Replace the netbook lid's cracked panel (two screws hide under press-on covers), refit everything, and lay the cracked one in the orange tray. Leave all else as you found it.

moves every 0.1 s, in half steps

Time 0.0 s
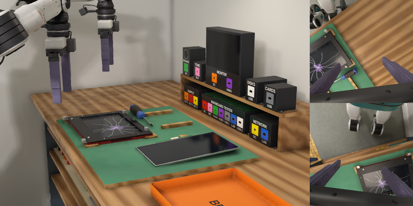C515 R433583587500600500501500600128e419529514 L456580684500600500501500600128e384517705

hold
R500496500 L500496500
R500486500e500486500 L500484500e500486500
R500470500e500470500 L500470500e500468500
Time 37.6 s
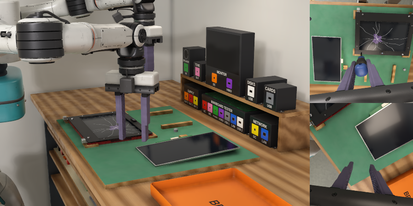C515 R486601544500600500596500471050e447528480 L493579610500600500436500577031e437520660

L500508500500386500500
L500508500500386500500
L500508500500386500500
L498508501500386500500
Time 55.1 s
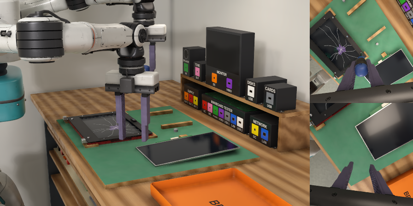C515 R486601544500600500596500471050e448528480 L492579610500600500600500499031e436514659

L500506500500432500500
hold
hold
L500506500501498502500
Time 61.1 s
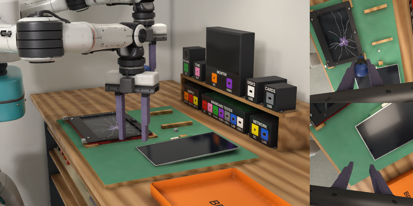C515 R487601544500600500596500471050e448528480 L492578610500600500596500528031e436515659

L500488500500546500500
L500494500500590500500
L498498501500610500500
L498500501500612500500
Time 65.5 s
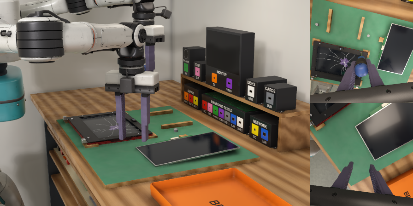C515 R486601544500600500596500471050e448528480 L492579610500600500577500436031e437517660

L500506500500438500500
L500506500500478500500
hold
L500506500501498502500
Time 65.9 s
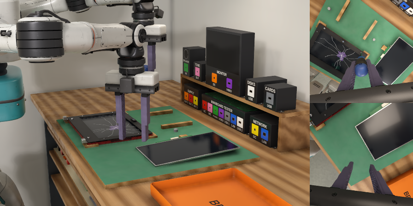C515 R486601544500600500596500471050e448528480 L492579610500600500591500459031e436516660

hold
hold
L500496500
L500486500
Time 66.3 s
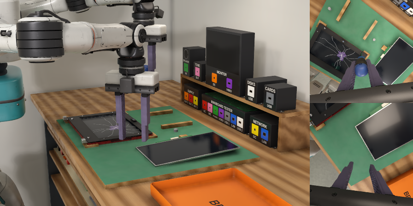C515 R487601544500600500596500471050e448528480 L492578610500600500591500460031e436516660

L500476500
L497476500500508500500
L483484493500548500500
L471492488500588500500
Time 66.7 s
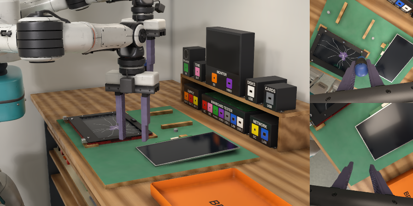C515 R487601544500600500596500471050e448528480 L491574609500600500584500445031e436514659

L467496486500606500500
L466496485498610501500
L466498485498610501500
L464498483500610500500
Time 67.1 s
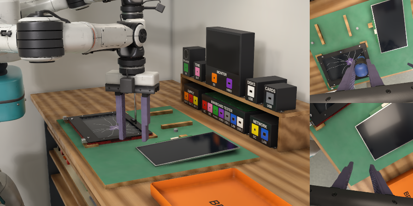C515 R487601544500600500596500471050e448528480 L483573606500600500516500401031e436514663

L466496485500610500500
L466496485500610503500
L466498485500610503500
L464498483500610500500
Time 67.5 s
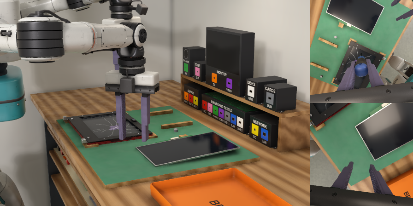C515 R487601544500600500596500471050e448528480 L475573602500600500436500423031e436515665

L466496485500610500500
L466496485498610501500
L466496485498610501500
L466496485500610500500
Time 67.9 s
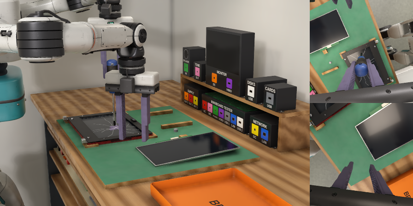C515 R487601544500600500596500471050e448528480 L468572599500600500400500497031e436517666

L466496485501610502500
L466498485501610502500
L466498485500610500500e499492498
L466496485500610500500e496484501
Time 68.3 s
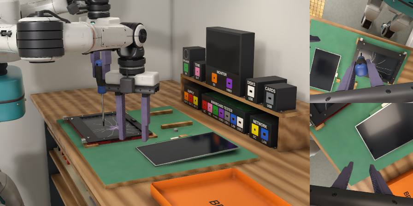C515 R487601544500600500596500471050e448528480 L460571596500600500432500573031e436517666

L466496485500610503500e499494496
L466496485500610503500
L466496485500610500500e501496492
L468498485500604500500e498484494
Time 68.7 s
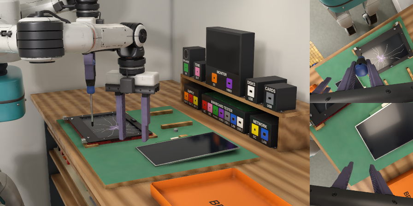C515 R487601544500600500596500471050e448528480 L452570593500600500510500599031e436516665

L481498490500564500500
L495500497500520500500
L500500500
L500500500500500500500
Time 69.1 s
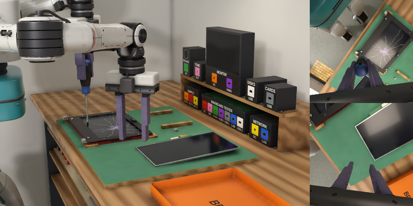C515 R487601544500600500596500471050e448528480 L450570591500600500538500593031e436515664

L500502500500494500500
L501514502500460500500
L501526502500424500500
L500532503500410500500
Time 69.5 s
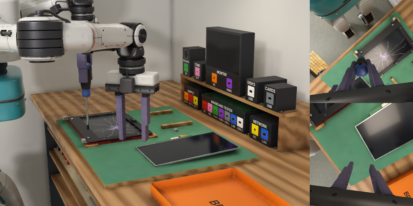C515 R487601544500600500596500471050e448528480 L450573591500600500509500600031e436515665

L498532501500414500500
L500526500500446500500
L500518500500474500500
L500510500500448500500
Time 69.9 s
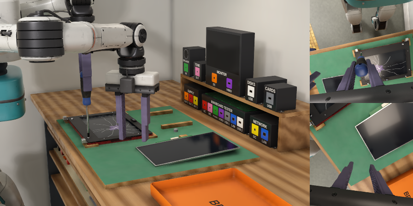C515 R487601544500600500596500471050e448528480 L450579592500600500465500594031e436516665

L498506501500408500500
L498506501500388500500
L498506501500384500500
L498506501500384500500e492474499
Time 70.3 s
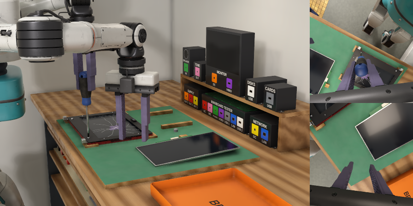C515 R486601544500600500596500471050e448528480 L449579592500600500409500541031e435512665

L498506501500384500500
L498506501500384500500
L498506501500384500500
L500506500500384500500
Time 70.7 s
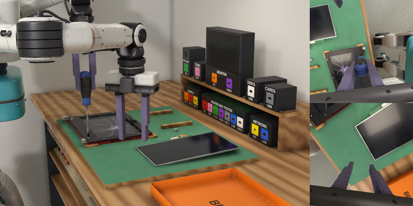C515 R486601544500600500596500471050e448528480 L449579592500600500411500455031e433506665

L499506498500386500500
L499506498500386500500
L499506498500384500500
L499506498500384500500
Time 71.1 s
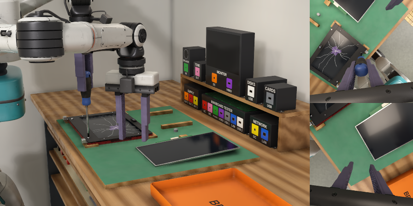C515 R486601544500600500596500471050e448528480 L449579592500600500478500402031e430500664

L499506498500384500500e484464485
L499506498500384500500
L500506500500384500500
L500506500501384502500
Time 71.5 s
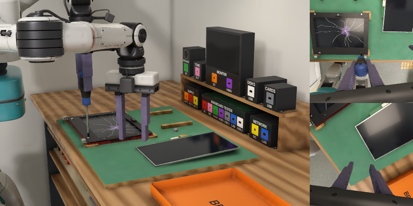C515 R486601544500600500596500471050e448528480 L449579591500600500562499421031e427493661

L502506499501394502500
L499506498500434500500
hold
L500506500500496500500
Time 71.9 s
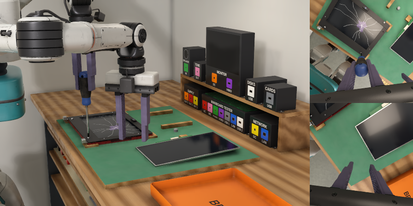C515 R486601544500600500596500471050e448528480 L449579591501600500593499462031e424488658

L500506500
hold
L500504500
L500496500
L500488500500510500500
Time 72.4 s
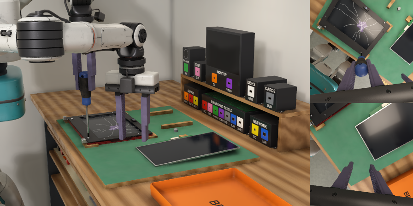C515 R487601544500600500596500471050e448528480 L449579591500600500593500463031e424488658

L497488500500550500500
L497494500500592500500
L501500502500610500500
L501500502500612500500
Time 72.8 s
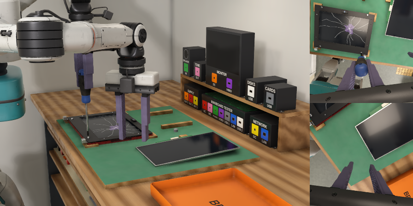C515 R487601544500600500596500471050e448528480 L449577591500600500556500417031e427493661

L500500500500612500500
L500500500500612500500
L501500502500612500500
L500500503500612500500
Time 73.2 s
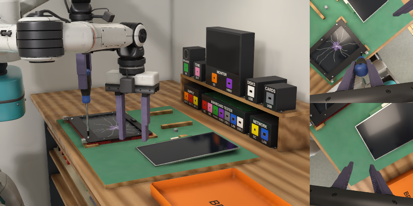C515 R487601544500600500596500471050e448528480 L449577592500600500474500403031e431500664

L498500501500612500500
L500500500500612500500e508522503
L503500500500612500500
L501500502500612500500
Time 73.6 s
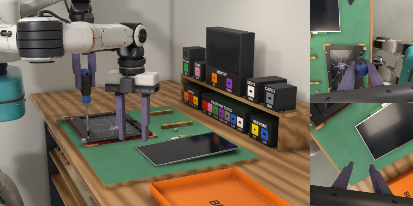C515 R487601544500600500596500471050e447528480 L449577592500600500410500457031e433506665

L501500502500614500500
L500500500500614500500
L502500499500612500500
L502500499500612500500
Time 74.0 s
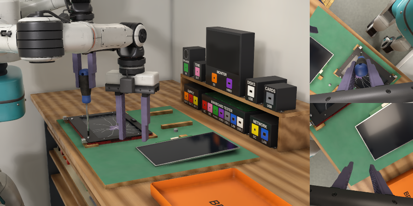C515 R487601544500600500596500471050e447528480 L450577592500600500409500542031e435512666

L502500499501612502500
L502500499500614500500
L499502498500614500500
L499500498502612499500
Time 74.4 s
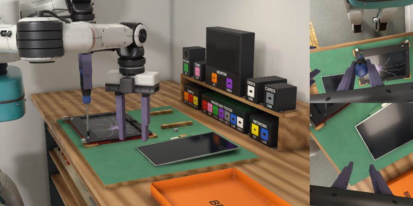C515 R487601544500600500596500471050e447528480 L450578592500600500473500596031e436517665

L500500497500612500500
L500502500500606500500e503512497
L500508500500566500500
L500514500500514500500
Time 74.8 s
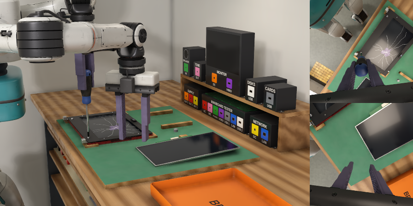C515 R487601544500600500596500471050e448528480 L450578592500600500543500590031e437520665

L500510500500454500500
L500506500500408500500
L500506500500390500500
L500506500500386500500
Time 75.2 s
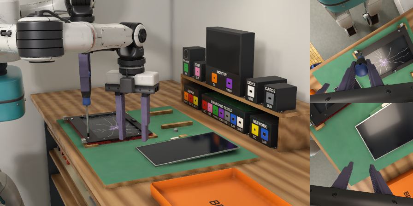C515 R486601544500600500596500471050e448528480 L450579592500600500488500599031e436518665

L500506503500384500500
L500506503499384498500e494478505
L498506501500384500500
L500506500500384500500
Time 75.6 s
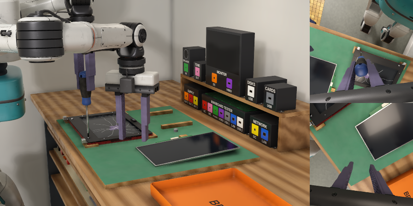C515 R486601544500600500596500471050e448528480 L449579592500600500416500555031e435514666

L498506501500386500500
L498506501500386500500
L498506501500384500500
L500506500500384500500
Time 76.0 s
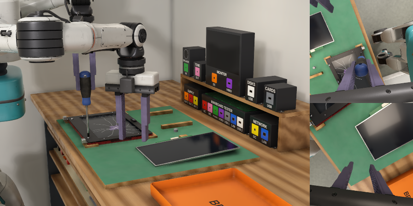C515 R486601544500600500596500471050e448528480 L449579592500600500404500472031e434510665

L500506500500384500500
L500506500502386499500e489468494
L499506498502386499500
L500506500500384500500
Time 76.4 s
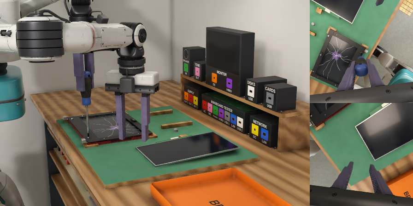C515 R486601544500600500596500471050e448528480 L449579592500600500459500409031e432503664

L500506500500384500500
L500506500500384500500
L499506498500384500500
L499506498500386500500
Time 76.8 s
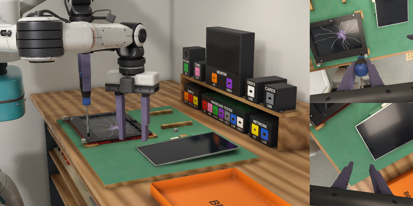C515 R486601544500600500596500471050e448528480 L449579591500600500544500410031e429497663

L500506500501386502500
L500506500501392502500
L500506500500432500500
L498506501500476500500
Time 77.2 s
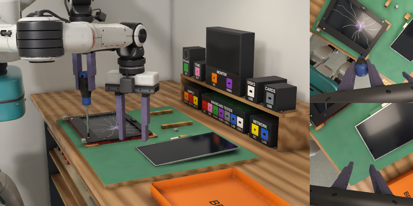C515 R486601544500600500596500471050e448528480 L449579591500600500592500461031e426491660

hold
hold
L500496500
L499488498501506502500
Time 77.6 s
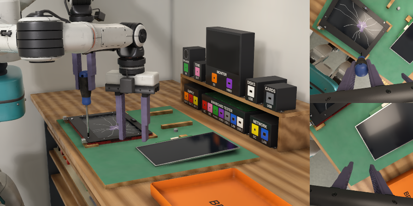C515 R487601544500600500596500471050e448528480 L449578591500600500592500462031e426491660

L497488500500548500500
L498496501500592500500
L500500503500608500500
L501500502500610500500
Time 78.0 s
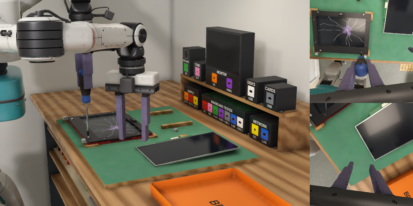C515 R487601544500600500596500471050e448528480 L449577592500600500548500412031e428495662

L500500500500612500500e512526511
L500500500500614500500
L501500502500614500500
L500500503500612500500
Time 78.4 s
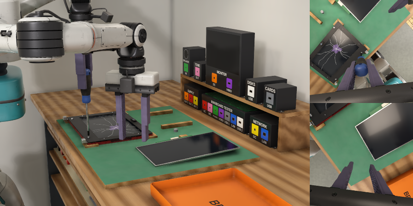C515 R487601544500600500596500471050e447528480 L449577592500600500464500407031e431502664

L500500500500612500500
L500500500500612500500
L501500502500612500500
L501500502500612500500
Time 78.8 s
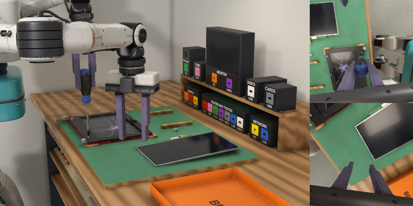C515 R487601544500600500596500471050e447528480 L449577592500600500406500467031e433508666

L502500499500614500500
L502500499501614502500
L502500499501612502500
L500502500500612500500
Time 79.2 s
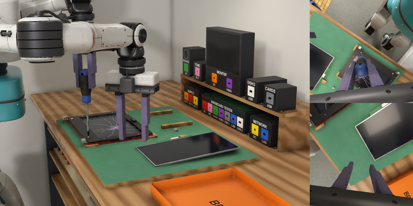C515 R487601544500600500596500471050e447528480 L450577592500600500414500551031e435514665

L500500500500614500500
L500500500500614500500
L502500499500612500500
L502500499500612500500e502506499
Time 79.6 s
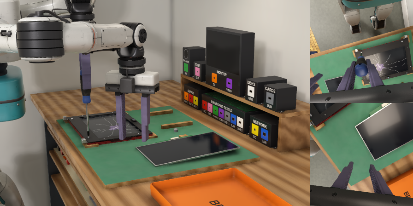C515 R487601544500600500596500471050e448528480 L450577592500600500483500599031e436518665

L499500498500612500500
L499502498500606500500
L499508498500566500500
L500514500502514499500
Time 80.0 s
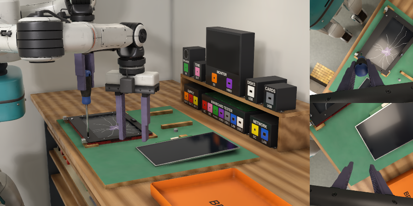C515 R487601544500600500596500471050e448528480 L450579591500600500543500590031e437520665

L500510500502454499500
L501506502500408500500
L501506502498390501500
L501506502500386500500
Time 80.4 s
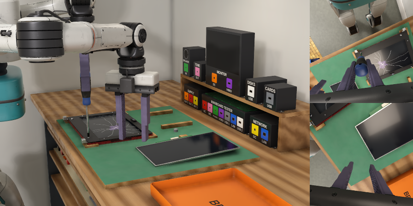C515 R486601544500600500596500471050e448528480 L450579592500600500478500597031e436519665

L498506501500384500500
L500506503500384500500
L500506503500386500500
L498506501500386500500
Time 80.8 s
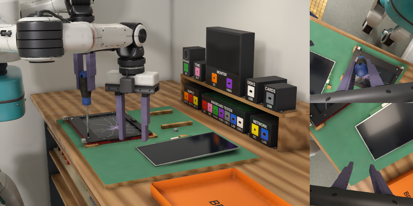C515 R486601544500600500596500471050e448528480 L449579592500600500411500546031e436515665

L498506501500384500500
L498506501500384500500
L500506500500384500500
L500506500500384500500
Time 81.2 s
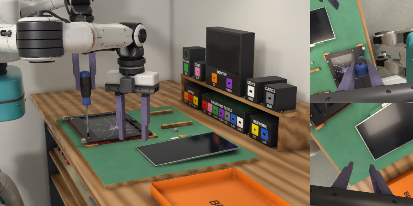C515 R486601544500600500596500471050e448528480 L449579592500600500408500461031e434511666

L500506500500386500500
L498506501500386500500e489468496
L498506501500384500500
L500506500500384500500
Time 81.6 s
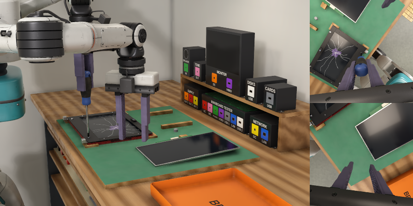C515 R486601544500600500596500471050e448528480 L449579592500600499470499405031e432505665

L499506498501384502500
L499506498501384502500
L499506498500386500500
L500506500500386500500
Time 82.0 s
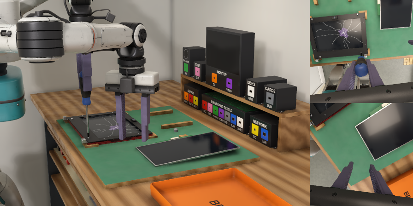C515 R486601544500600500596500471050e448528480 L449579591500600500553500415031e430499663

L500506500500384500500
L500506500501392502500
L500506500501434502500
L500506500500476500500
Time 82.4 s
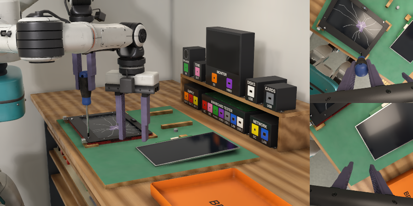C515 R486601544500600500596500471050e448528480 L449579591500600500592500462031e427493661

hold
hold
L500496500
L498488501500506500500
L498488501500548500500
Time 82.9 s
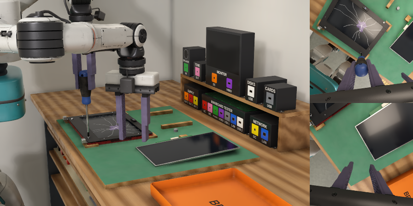C515 R487602544500600500596500471050e448528480 L449578591500600500592500460031e426492661

L500494500500592500500
L500500500501608502500
L500500500500612500500
L500500500500612500500
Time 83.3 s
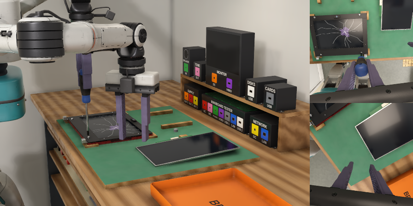C515 R487601544500600500596500471050e448528480 L449577591500600500538500407031e430499663

L500500503500612500500
L498500501500612500500
L501500502500612500500
L501500502500614500500
